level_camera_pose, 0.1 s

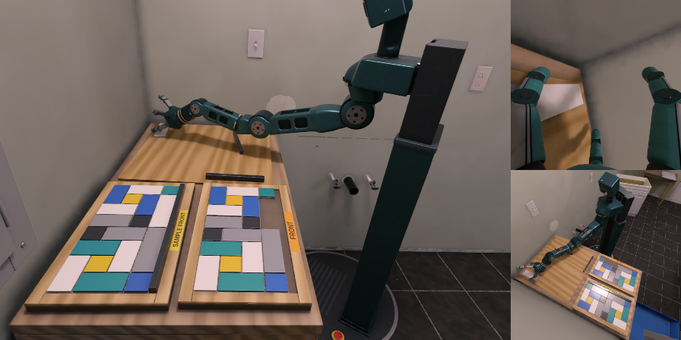R -371 492 1339, -57 23 79, 56 -58 58, 148, tips 0 -84 153, 73 42 153, -73 42 153. Base. Camera 565, 3 49 87, 100 -6 0
R407623585443523579556442558148t500500500i500500500m500500500 B500500500

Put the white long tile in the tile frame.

R409623585443524578556441559148
